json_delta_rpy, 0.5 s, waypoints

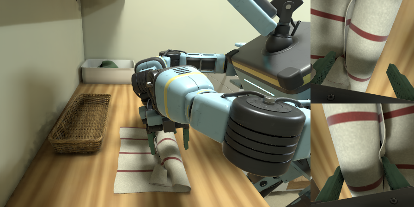R 458 -64 38, -37 -1 -93, 93 -1 -37, 64. L 465 64 63, -15 1 -99, -99 1 15, 92. Base. Camera 596 616 429, -13 -92 -37, -99 12 5

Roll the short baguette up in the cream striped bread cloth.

{"right": {"position": {"x": -10.3, "y": -0.3, "z": 0.1}, "rotation": {"roll": 0.1, "pitch": 13.9, "yaw": -0.1}, "grip": 0.53}, "left": {"position": {"x": -19.9, "y": 0.4, "z": 8.5}, "rotation": {"roll": -0.4, "pitch": -23.1, "yaw": 0.2}}}
